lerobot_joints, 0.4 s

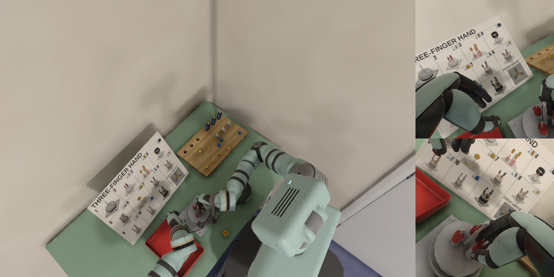R joints 48 35 -66 129 59 -123 140, 371 -48 895, 1 16 -99, 99 -14 -2, 9, tips 13 29 104, 20 50 105, 5 50 105. L joints 74 61 -81 135 49 -70 128, 407 57 982, 2 -41 -91, -99 12 -8, 24, tips 13 -21 104, 18 -58 105, 4 -58 105. Torso joints 283. Base. Camera 130 259 2086, 30 -44 -85, -84 -54 -1
{"right_j1.pos": 47.9, "right_j2.pos": 35.4, "right_j3.pos": -66.4, "right_j4.pos": 129.2, "right_j5.pos": 59.1, "right_j6.pos": -122.7, "right_j7.pos": 139.6, "right_grip.pos": 11, "right_thumb_x.pos": 13.0, "right_thumb_y.pos": 28.6, "right_thumb_z.pos": 104.2, "right_index_x.pos": 19.9, "right_index_y.pos": 50.3, "right_index_z.pos": 105.0, "right_middle_x.pos": 5.3, "right_middle_y.pos": 50.4, "right_middle_z.pos": 105.0, "left_j1.pos": 74.3, "left_j2.pos": 60.8, "left_j3.pos": -81.0, "left_j4.pos": 135.4, "left_j5.pos": 48.9, "left_j6.pos": -70.3, "left_j7.pos": 127.8, "left_grip.pos": 30, "left_thumb_x.pos": 12.7, "left_thumb_y.pos": -20.8, "left_thumb_z.pos": 104.4, "left_index_x.pos": 17.8, "left_index_y.pos": -57.7, "left_index_z.pos": 105.5, "left_middle_x.pos": 3.5, "left_middle_y.pos": -57.6, "left_middle_z.pos": 105.1, "t1.pos": 282.6, "forward.pos": 0.0, "left.pos": 0.0, "turn_left.pos": 0.0}

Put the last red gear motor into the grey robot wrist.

{"right_j1.pos": 47.6, "right_j2.pos": 35.4, "right_j3.pos": -66.9, "right_j4.pos": 128.7, "right_j5.pos": 58.0, "right_j6.pos": -121.7, "right_j7.pos": 139.1, "right_grip.pos": 0, "right_thumb_x.pos": 13.9, "right_thumb_y.pos": 38.3, "right_thumb_z.pos": 101.3, "right_index_x.pos": 19.1, "right_index_y.pos": 45.9, "right_index_z.pos": 103.7, "right_middle_x.pos": 5.1, "right_middle_y.pos": 45.5, "right_middle_z.pos": 103.0, "left_j1.pos": 74.3, "left_j2.pos": 60.8, "left_j3.pos": -81.0, "left_j4.pos": 135.4, "left_j5.pos": 48.9, "left_j6.pos": -70.3, "left_j7.pos": 127.8, "left_grip.pos": 30, "left_thumb_x.pos": 13.1, "left_thumb_y.pos": -20.7, "left_thumb_z.pos": 104.1, "left_index_x.pos": 17.7, "left_index_y.pos": -57.5, "left_index_z.pos": 106.2, "left_middle_x.pos": 3.5, "left_middle_y.pos": -57.8, "left_middle_z.pos": 105.2, "t1.pos": 282.6, "forward.pos": 0.0, "left.pos": 0.0, "turn_left.pos": 0.0}
